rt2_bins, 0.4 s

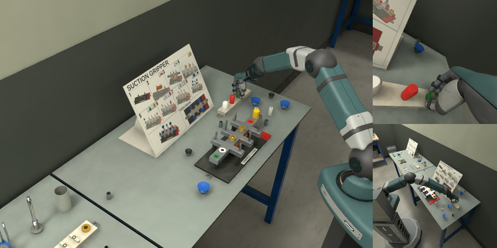R 142 -716 857, 0 0 -100, 9 -100 0, 18, tips 15 29 124, 24 61 125, 6 63 125. Base. Camera 898 680 1906, -27 -74 -62, -95 31 5

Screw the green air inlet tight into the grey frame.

0 137 142 169 128 128 132 248 128 129 128 128 128 128 128 127 127 128 128 128
